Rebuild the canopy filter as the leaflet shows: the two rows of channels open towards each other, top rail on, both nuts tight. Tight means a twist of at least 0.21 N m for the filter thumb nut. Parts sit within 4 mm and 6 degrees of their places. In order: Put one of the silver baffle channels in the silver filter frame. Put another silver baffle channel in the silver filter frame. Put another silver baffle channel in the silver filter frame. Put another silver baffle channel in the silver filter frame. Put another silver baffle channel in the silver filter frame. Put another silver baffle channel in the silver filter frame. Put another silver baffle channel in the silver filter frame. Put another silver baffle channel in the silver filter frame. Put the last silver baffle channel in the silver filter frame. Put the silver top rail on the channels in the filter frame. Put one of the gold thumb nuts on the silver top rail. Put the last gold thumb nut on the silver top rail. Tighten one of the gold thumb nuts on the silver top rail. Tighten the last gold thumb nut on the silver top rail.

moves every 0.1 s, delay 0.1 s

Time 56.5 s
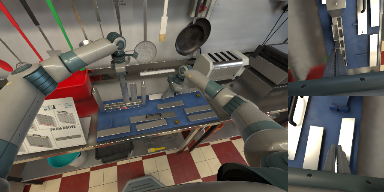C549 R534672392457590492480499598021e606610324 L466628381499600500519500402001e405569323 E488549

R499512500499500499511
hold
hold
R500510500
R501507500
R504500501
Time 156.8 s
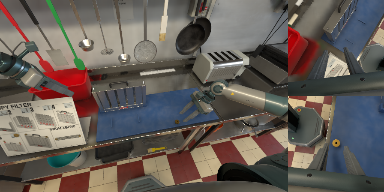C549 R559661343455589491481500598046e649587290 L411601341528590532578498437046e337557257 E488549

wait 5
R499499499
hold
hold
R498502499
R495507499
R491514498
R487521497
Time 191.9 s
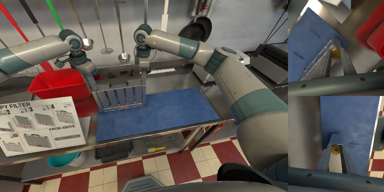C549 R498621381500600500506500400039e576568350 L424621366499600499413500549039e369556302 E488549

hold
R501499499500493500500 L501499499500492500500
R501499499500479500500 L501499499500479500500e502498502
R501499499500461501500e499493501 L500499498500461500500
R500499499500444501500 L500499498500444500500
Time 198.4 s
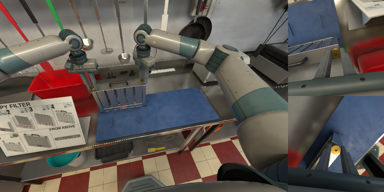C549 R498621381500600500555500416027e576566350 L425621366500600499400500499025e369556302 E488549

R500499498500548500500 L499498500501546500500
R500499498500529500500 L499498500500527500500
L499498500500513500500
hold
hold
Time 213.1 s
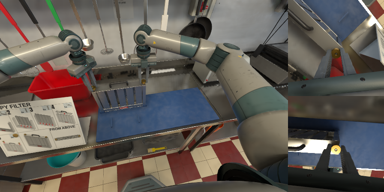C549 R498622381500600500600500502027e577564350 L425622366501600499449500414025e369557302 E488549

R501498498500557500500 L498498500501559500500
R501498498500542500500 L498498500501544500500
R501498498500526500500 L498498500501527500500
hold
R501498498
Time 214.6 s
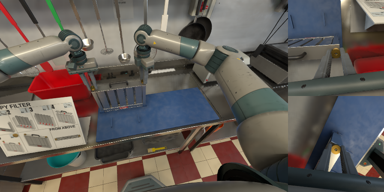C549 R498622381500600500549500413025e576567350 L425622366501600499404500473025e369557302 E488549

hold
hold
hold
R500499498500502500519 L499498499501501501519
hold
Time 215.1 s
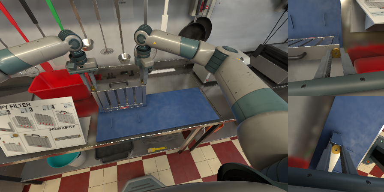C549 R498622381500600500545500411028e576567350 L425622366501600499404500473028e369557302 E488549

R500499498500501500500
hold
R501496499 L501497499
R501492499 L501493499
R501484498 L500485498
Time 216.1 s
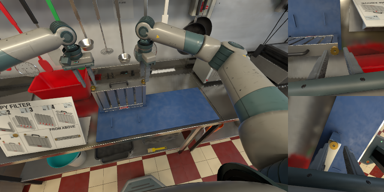C549 R500612378498600504547504412044e579563350 L424612364501600504404502471044e367553300 E488549

R522477471514488507500e545493487 L492477465515488494500
R525479469516487507500 L491479462516487494500
R525481468516487507500 L490481461517487494500
R524482469516487507500 L490482462516487494500
R520485473513489506500 L491484467514489494500
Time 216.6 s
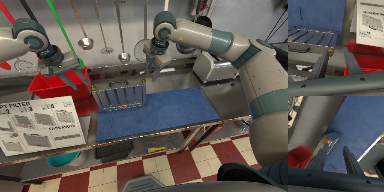C549 R508602368487596524559527423044e597558345 L420602351506596526411516458044e352549284 E488549

R516489479510491505500 L494488474510492495500
R510492486506494503500 L496492483507495497500
hold
R503498496
hold
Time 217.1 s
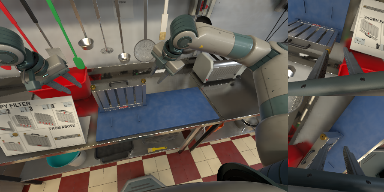C549 R513598362479592533564538433044e609558340 L418599343507592538416526453044e344549271 E488549

hold
hold
hold
R500499499
L501499499
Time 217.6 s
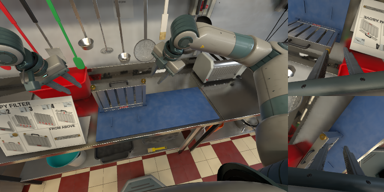C549 R513598362479592533564538433044e609558339 L418599343507592538416526453044e344549270 E488549

hold
hold
hold
hold
hold
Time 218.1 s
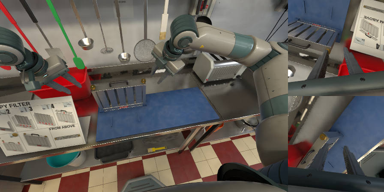C549 R513598362479592533564538433044e609558339 L418599343507592538416526453044e344549270 E488549

L501499499
hold
hold
hold
hold
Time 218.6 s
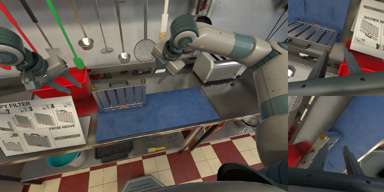C549 R513598362479592533564538433044e609558339 L418599343507592538416526453044e344549270 E488549

done
